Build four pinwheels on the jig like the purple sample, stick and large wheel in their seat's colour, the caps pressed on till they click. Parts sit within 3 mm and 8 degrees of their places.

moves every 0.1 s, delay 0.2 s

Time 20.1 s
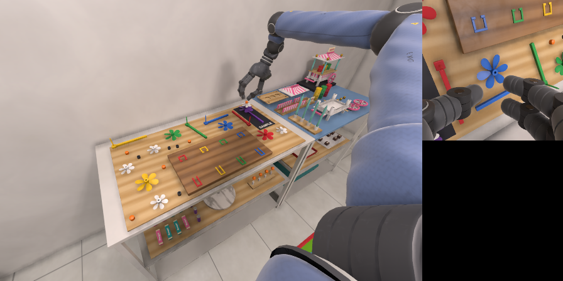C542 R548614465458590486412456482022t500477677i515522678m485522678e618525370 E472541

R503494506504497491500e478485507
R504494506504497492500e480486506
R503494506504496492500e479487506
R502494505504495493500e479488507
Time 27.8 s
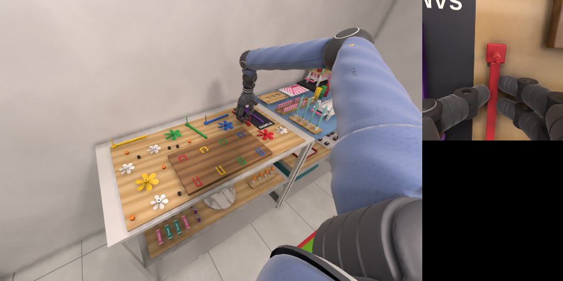C542 R552659476500600500413500451008t500485677i515515678m485516678e599539383 E472541

R473476466500471500500
R464483455500459500500e507480493
R459493448499453500500e503482495
R457498445499451500500e500486497
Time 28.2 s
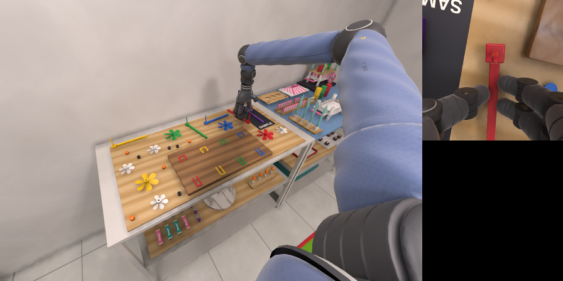C542 R546650469500600501427501432008t500485677i515515678m485516678e603533380 E472541

R456499445499450500500e497487498
R457499445499450500500e493488500
R456499445499450500500e490491502
R456499445498450501500e491501504
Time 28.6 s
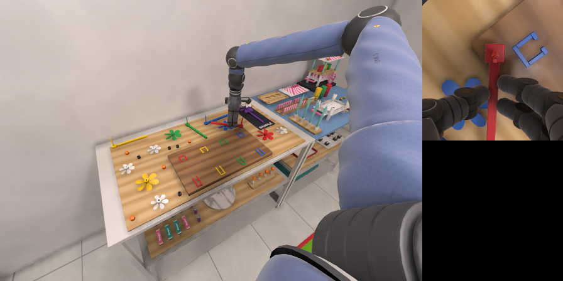C542 R528648447501600501488501401008t500485677i515515678m485516678e604526378 E472541

R456499445498450501500
R457500446498450500500
R456499445499450500500
R456499445499451500500e472488507
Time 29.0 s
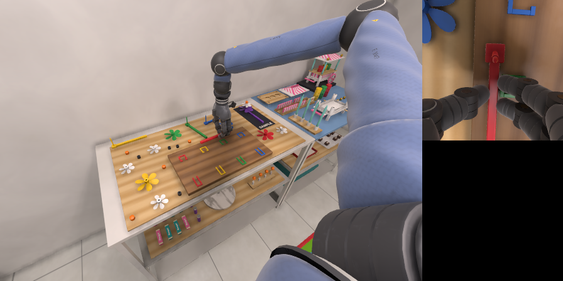C542 R510648425500600501558501418008t500485677i515515678m485516678e601523379 E472541

R456499445499451501500e468485506
R456499446498450501500
R457500447498451500500
R461502452499456500500
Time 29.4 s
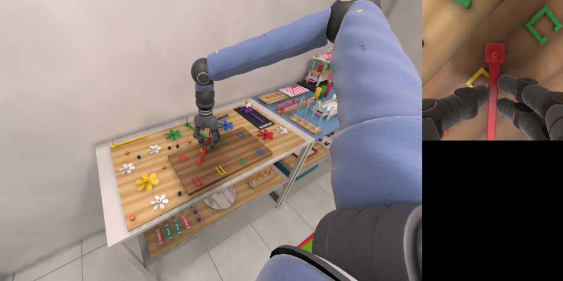C542 R491647402500600501597500478008t500485677i515515678m485516678e588518382 E472541

R467505459499464500500e465493505
R479508472499476501500e475498503
R489510485499487501500
R496507494499495501500
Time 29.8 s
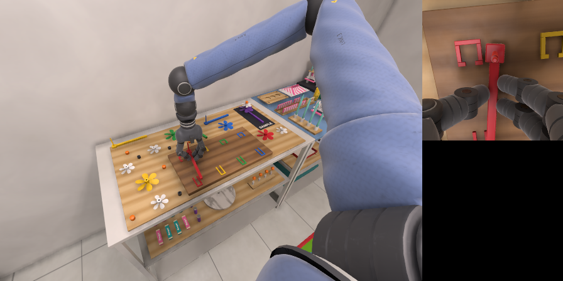C542 R475648382500600501591500541008t500485677i515515678m485516678e571513385 E472541

R499503498
R499500499
hold
hold
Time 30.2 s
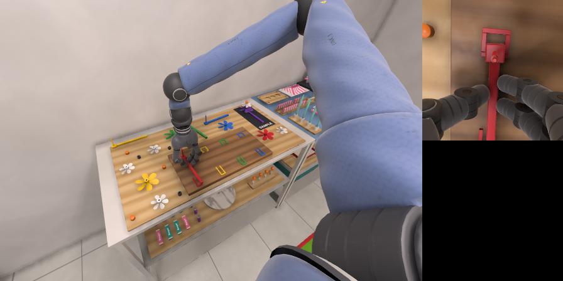C542 R472651379499600500586501552008t500485677i515515678m485516678e567514386 E472541

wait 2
R500501500
hold
R500500499
Rt500505498i500494497m500497499
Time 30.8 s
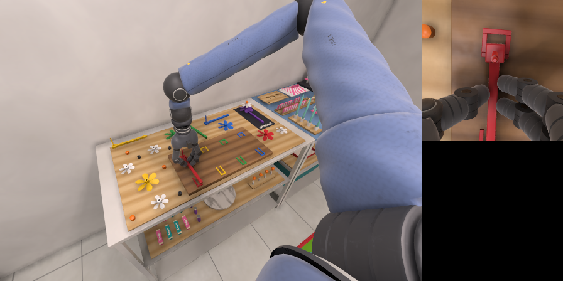C542 R472651379499600500586501551008t500485677i515515678m485516678e567514386 E472541

hold
R498501500501500500500
R495501503503501501500
R494501503
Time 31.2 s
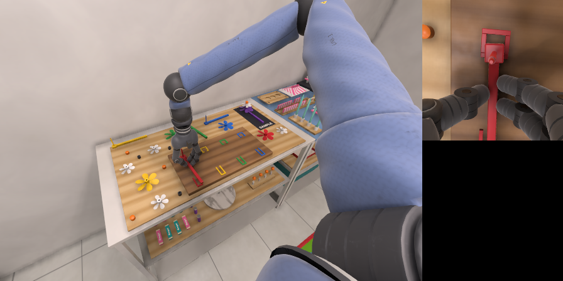C542 R472651379499600500586501551008t500485677i515514677m485516678e568514386 E472541

hold
R499500500501501500500
hold
hold
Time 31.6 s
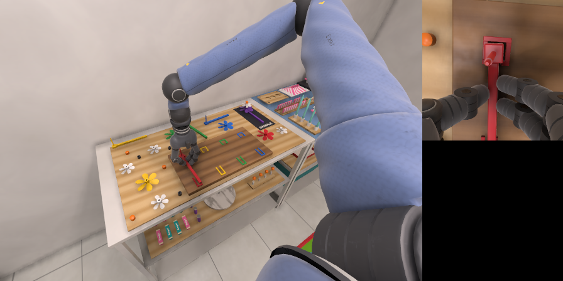C542 R471651380498600502586500550008t500485677i515514677m485516678e566514386 E472541

R500503498
R500506498500501501500
R499506498
R499504499500501500500
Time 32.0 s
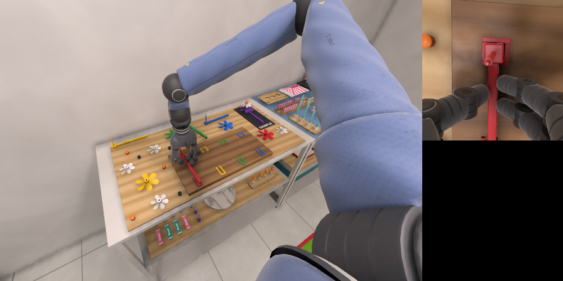C542 R471652381498600503587500550008t500485677i515514677m485516678e566515387 E472541

R500505499
R500508499
R500508498
R500506498
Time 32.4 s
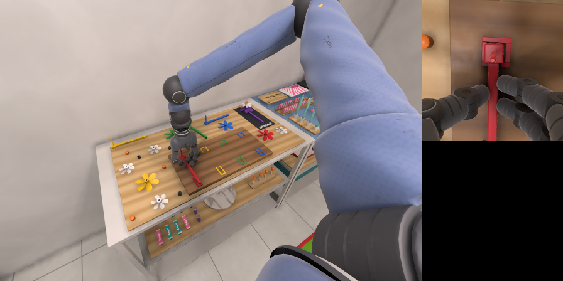C542 R470653381498600503587501548008t500485676i515514677m485516678e566516387 E472541

hold
hold
R500500498
R500496498
hold
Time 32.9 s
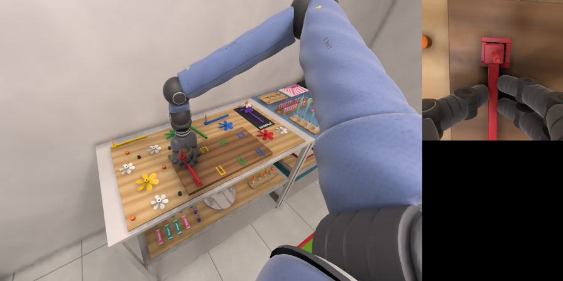C542 R470654381498600503587501548008t500485676i515514677m485516678e566517387 E472541

R500500498
R500504498
R500506499
hold
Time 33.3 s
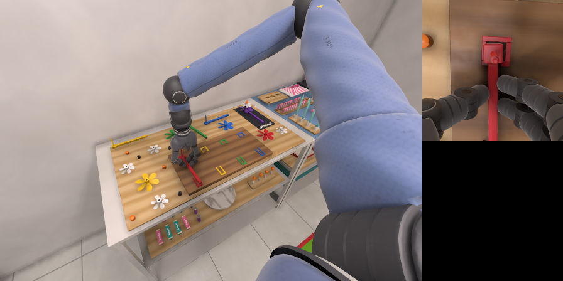C542 R471653380498600503588501548008t500485677i515514677m485516678e567516387 E472541

hold
R500502499
R500501499t500504499i500496500m500498500
Rt500501500i500499500m500499500
Rt500499500i500501500m500501500
Rt500498500i500502500m500502500
Rt500497500i500503500m500504500
Rt500496500i500503500m500504500
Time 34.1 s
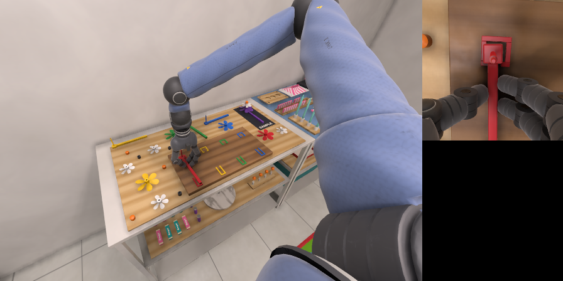C542 R471654380498600503587501548009t500484677i515515677m485517678e566517387 E472541

Rm500504500
Rt500496500i500500499m500504500
R499499499
R499494499500501500500
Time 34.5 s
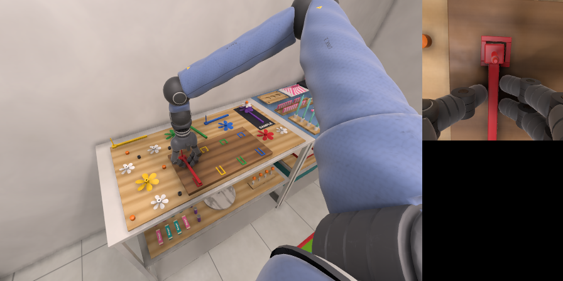C542 R471654380498600503588501548015t500482676i515518677m485519678e567517387 E472541

R498486501500502500500t500497500i500502500e503489496
R494474508500506500500t500498500i500503501m500499500
R488465516499511499500t500499500
R485466521498514499500i500502501
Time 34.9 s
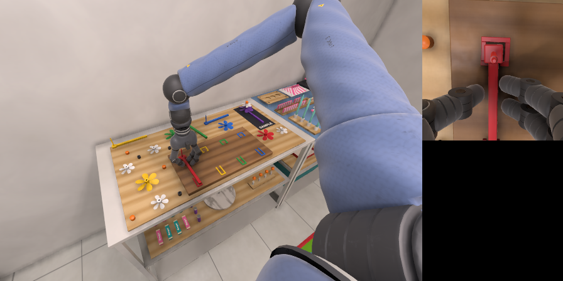C542 R470651381498600502588501547019t500478677i515517676m485522678e567515386 E472541

R485472521498513499500
R489482516499510499500i500501501
R493489509500507499500
R497495503
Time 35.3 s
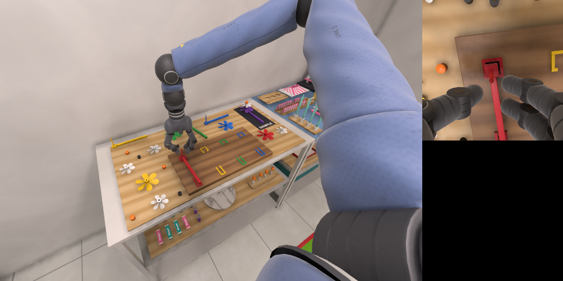C542 R465638389499600500595501531021t500477677i515520678m485521678e565509385 E472541

hold
hold
hold
R500498497500499500500
